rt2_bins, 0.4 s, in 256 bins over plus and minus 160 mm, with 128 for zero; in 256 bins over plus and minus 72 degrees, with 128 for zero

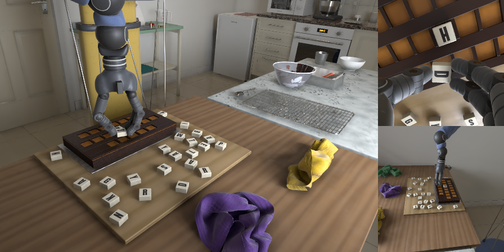R 648 -329 85, 2 0 -100, 24 97 1, 24, tips 0 -23 177, 15 23 178, -15 24 178. Base. Camera 1334 -627 475, -69 56 -46, 61 79 4

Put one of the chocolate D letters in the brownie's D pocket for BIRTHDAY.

0 101 117 127 128 128 54 240 128 128 128 128 128 128 128 128 128 128 128 128
